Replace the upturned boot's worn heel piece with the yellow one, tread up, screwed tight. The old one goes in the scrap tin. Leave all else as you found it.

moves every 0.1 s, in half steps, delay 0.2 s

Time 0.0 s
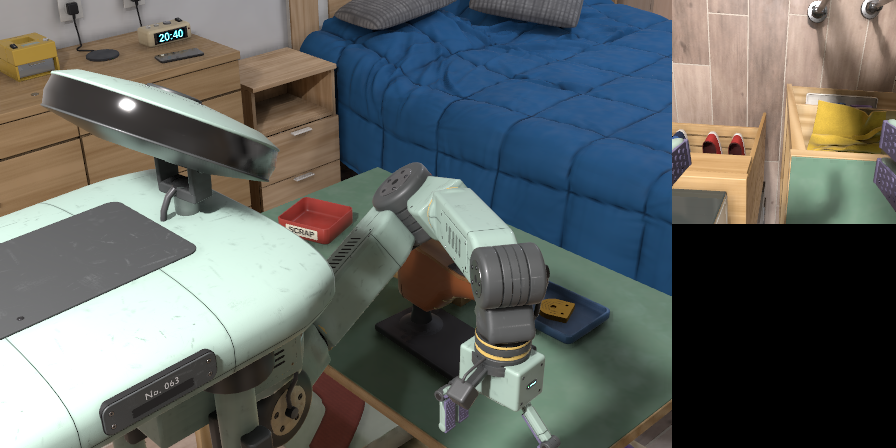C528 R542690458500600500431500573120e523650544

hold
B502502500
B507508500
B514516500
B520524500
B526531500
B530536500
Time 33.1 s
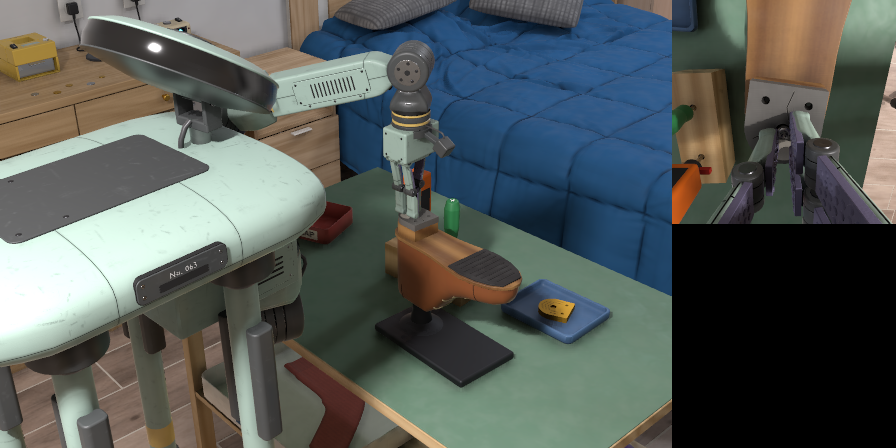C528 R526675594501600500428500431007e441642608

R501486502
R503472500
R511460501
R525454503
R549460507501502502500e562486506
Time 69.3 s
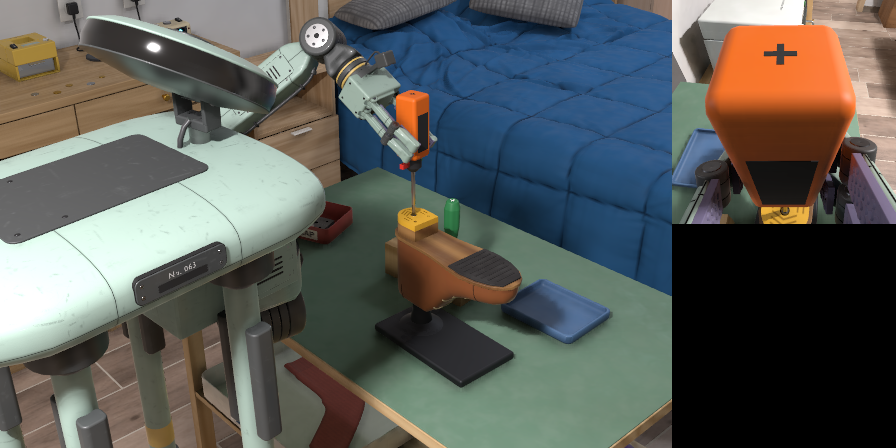C528 R528646593561554442432500427041e422669611

R502482496
R501468502
R501452517
R502440537
R506472562e533478509
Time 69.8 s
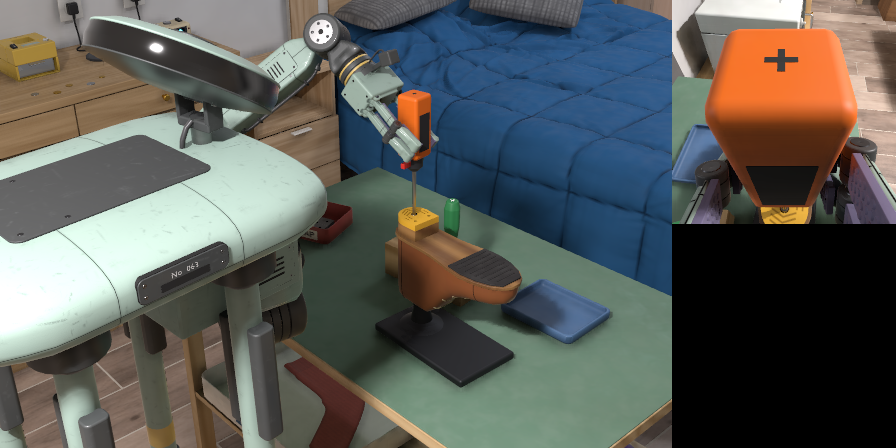C528 R529641594560555442431500428041e425665612

R516504583e529494510
R515532588
R512552585
R512572578
R511586571
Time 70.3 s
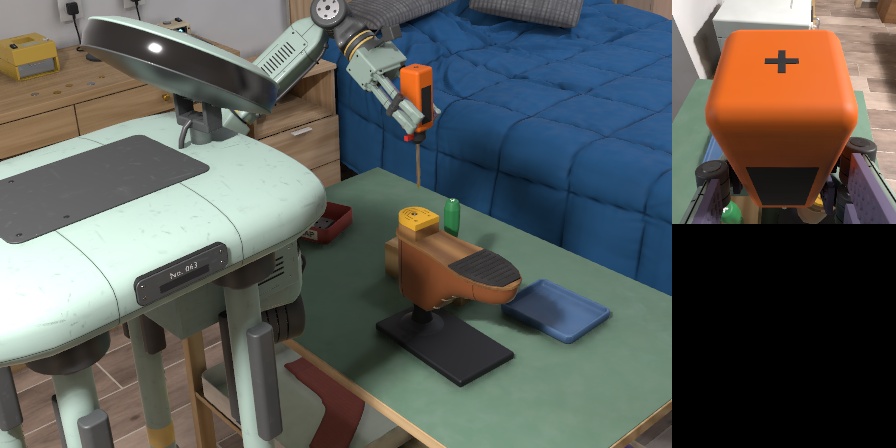C528 R532643613559555442430500429041e433665615

R509594562
R507594553e502548509
R507596546e495548504
R504594540e499548506
R504582533e501544504
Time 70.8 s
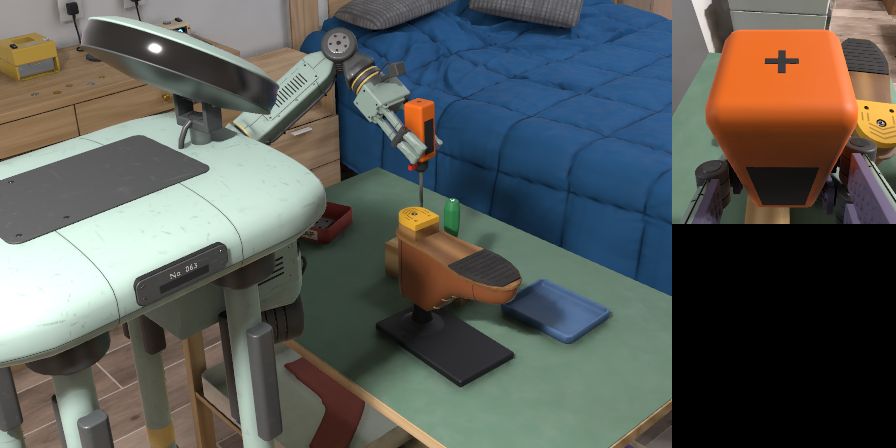C528 R534667629560555442430500428041e435678618

R503560523e497530500
R502530512
R500508503
hold
hold
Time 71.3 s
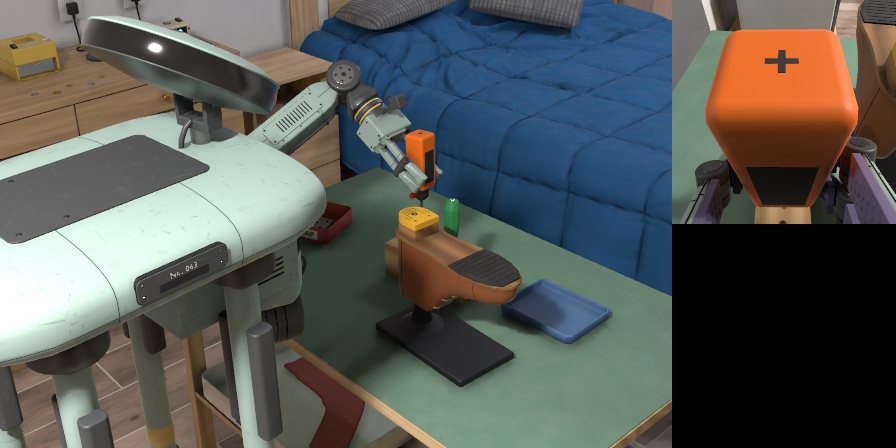C528 R535680634559556442430500428041e435685619

R493506508503500503500
R490516513504500505500
R492526512504500505500
R497534505
R498542501
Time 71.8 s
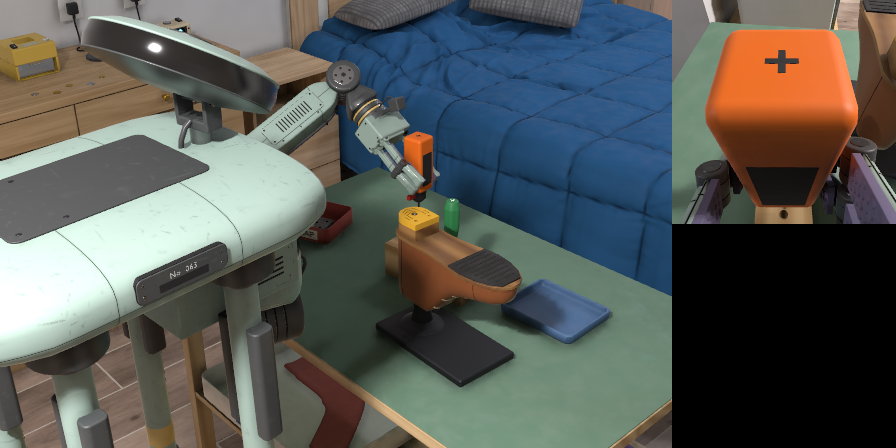C528 R534683636558558443430500428041e434685619

R499550498
R499556498
R500558500
R500544500
R500530500500500500514
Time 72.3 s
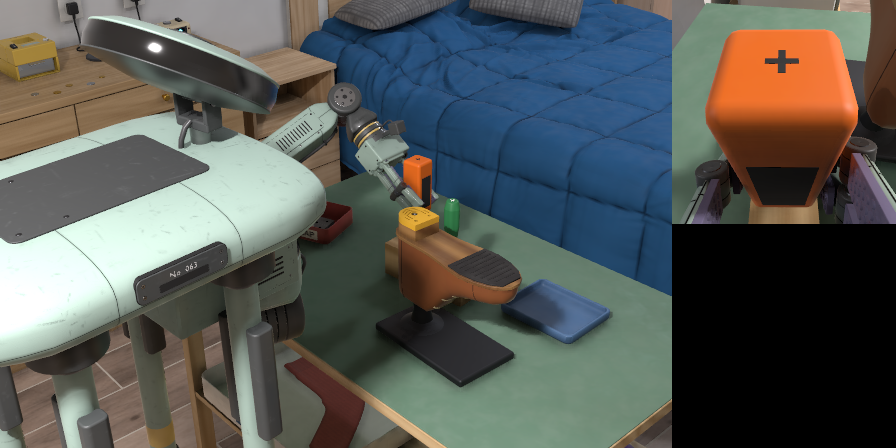C528 R534697636558559444430500428041e432693618

R499514498
hold
hold
hold
hold
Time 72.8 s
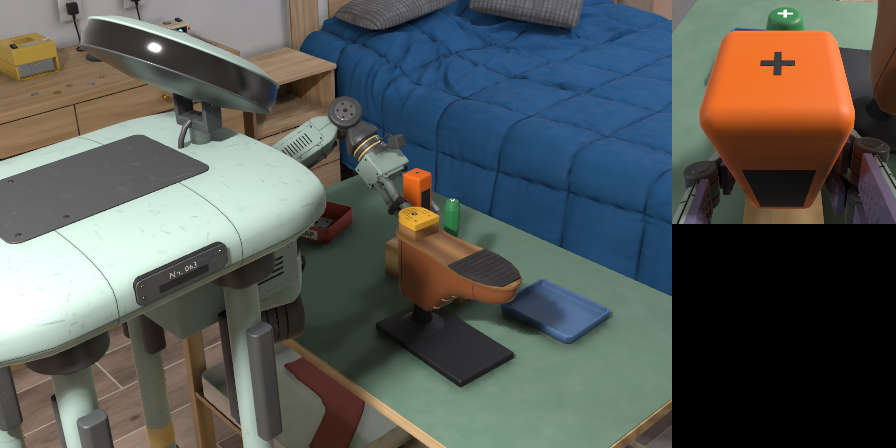C528 R534701636558559444430500428055e431696617

R498498504
R484484515
R470468530
R456454541
R448446547500500500524
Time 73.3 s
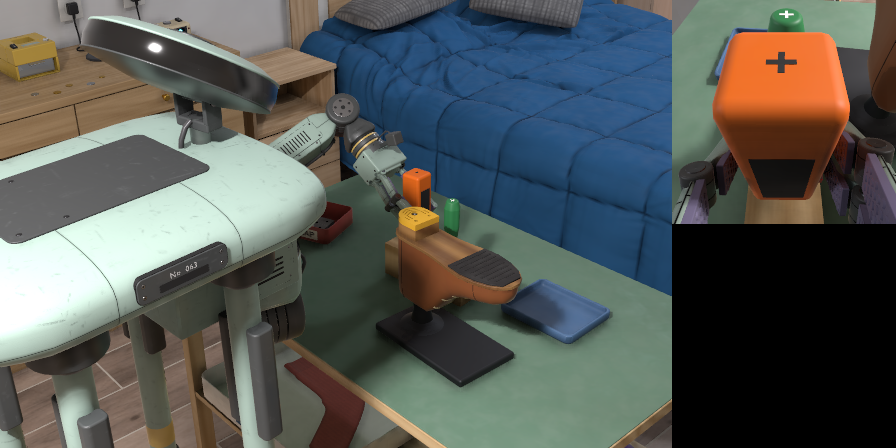C528 R530698639558559444430500428056e431694618

R447434548
R450426546
R461430537e517442505
R472448525
R487472513
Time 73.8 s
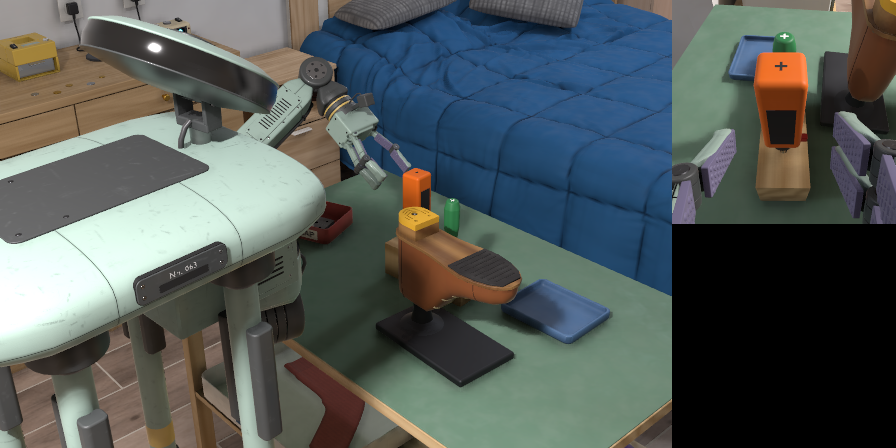C528 R518681651558559444430500428077e434682619

hold
hold
hold
hold
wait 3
R498502501
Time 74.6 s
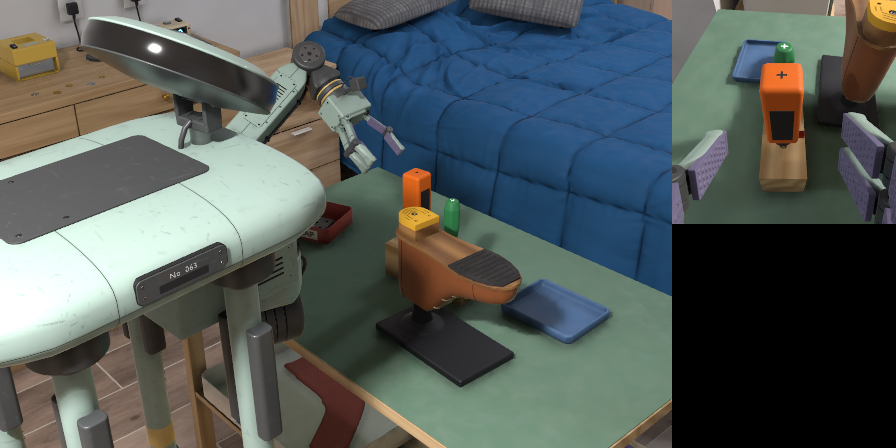C528 R516677653558559444430500428080e435679619

hold
R500500500
hold
hold
R500500500
hold
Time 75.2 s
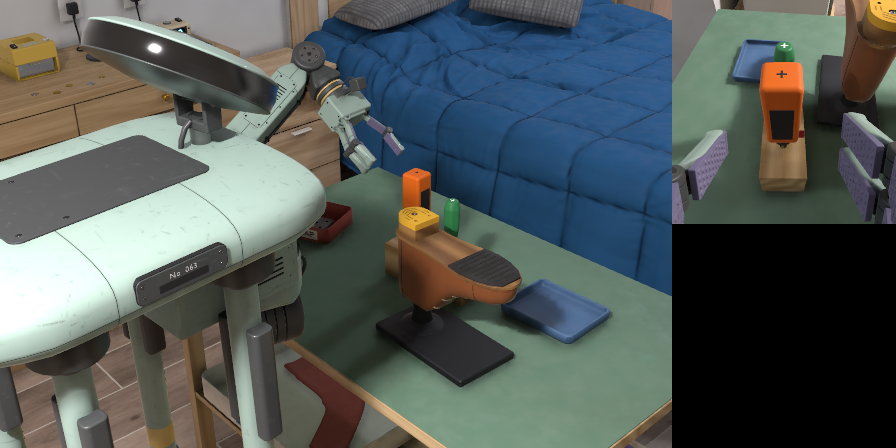C528 R516678653558559444430500428079e435679619

hold
hold
hold
hold
hold
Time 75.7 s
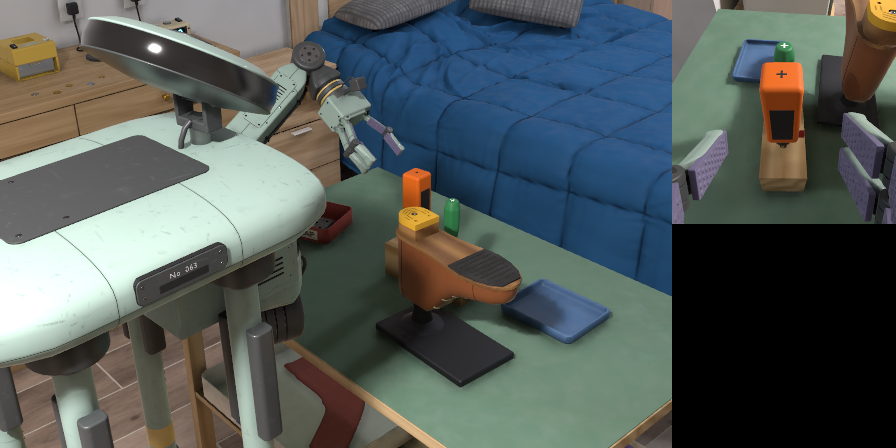C528 R516678653558559444430500428080e435679619

done
